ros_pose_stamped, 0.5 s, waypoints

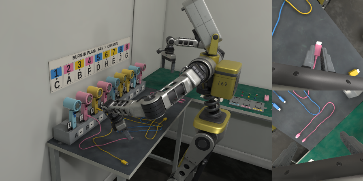R 405 -358 226, 0 0 -100, 83 -55 0, 110. L 305 361 59, -37 -33 -87, -66 75 0, 16. Base. Camera -254 1376 808, 43 -82 -39, -87 -49 6
right_pose: {position: {x: 0.4049, y: -0.3577, z: 0.2261}, orientation: {x: -0.880, y: -0.474, z: 0.000, w: 0.002}}
right_gripper: {position: 0.1100}
left_pose: {position: {x: 0.3046, y: 0.3613, z: 0.0587}, orientation: {x: 0.343, y: -0.904, z: 0.091, w: 0.239}}
left_gripper: {position: 0.0158}
base: {forward: 0.0000, left: 0.0000, turn_left: 0.000}

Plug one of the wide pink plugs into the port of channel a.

left_pose: {position: {x: 0.3509, y: 0.3843, z: 0.0914}, orientation: {x: 0.608, y: -0.753, z: 0.162, w: 0.194}}
left_gripper: {position: 0.0000}
base: {forward: 0.0001, left: 0.0000, turn_left: 0.000}
